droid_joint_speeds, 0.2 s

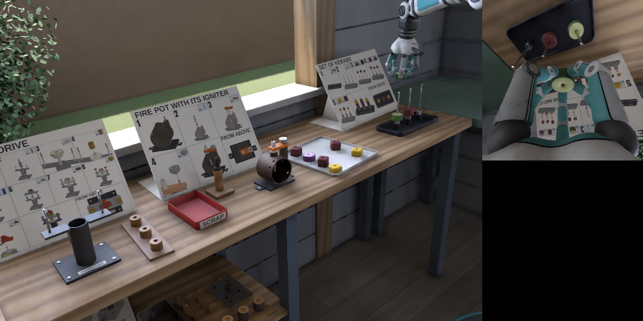R joints 41 54 53 0 65 -42, 625 -486 224, 11 -9 -99, 99 3 11, 35, tips 0 -25 147, 25 -8 147, 15 21 146, -15 21 146, -24 -8 147. Torso joints 731. Base. Camera 47 1325 665, 57 -72 -40, -80 -59 -7

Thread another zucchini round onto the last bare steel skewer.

[0.35, 0.25, -0.48, 0.00, 0.20, 0.01, 0.87, 0.000, 0.000, 0.000, 0.000, 0.000, 0.000, 0.000, 0.000, 0.000, 0.000, 0.000, 0.000, 0.000, 0.000, 0.000, 0.000, 0.000, 0.000, 0.00]
